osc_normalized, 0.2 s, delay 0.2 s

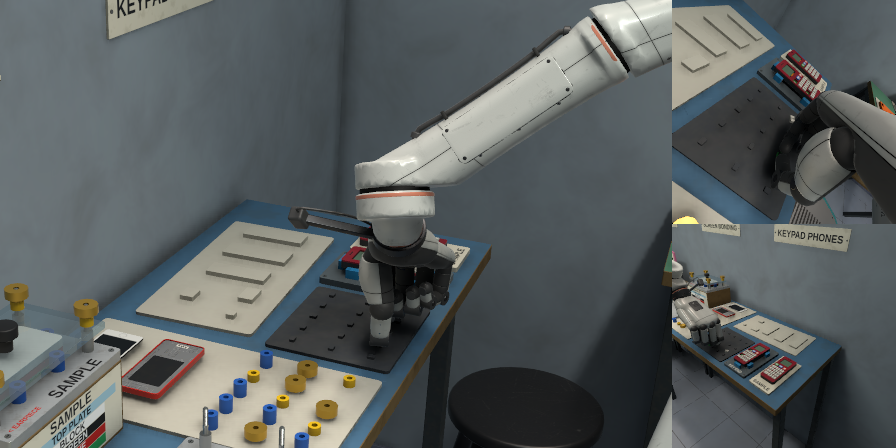R 540 87 8, 0 0 -100, 23 -97 0, 0, tips 24 54 156, 26 78 159, 9 62 105, -14 57 94, -30 56 85. Base. Camera 42 1292 705, 40 -83 -38, -89 -45 5

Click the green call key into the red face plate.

[0.007, -0.017, 0.042, -0.002, -0.006, 0.014, 1.00, 0.005, 0.007, -0.001, 0.003, -0.009, -0.002, 0.000, 0.001, -0.015, 0.000, 0.000, -0.014, 0.003, 0.003, -0.011, 0.000, 0.000, 0.000]
